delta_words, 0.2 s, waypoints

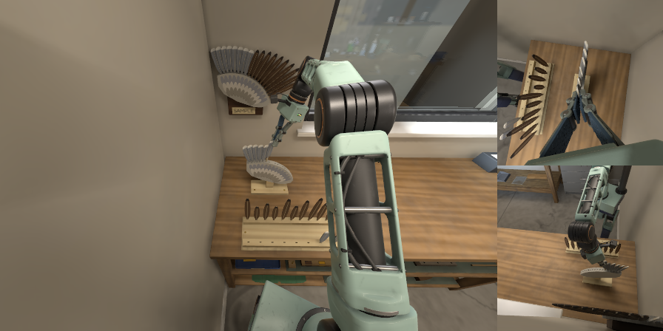R 112 424 568, -31 95 -6, -39 -7 92, 2. Base. Head 24 45. Camera 737, 0 71 71, 100 0 0

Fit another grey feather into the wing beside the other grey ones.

R left 1 down 6 close 2 B500500500
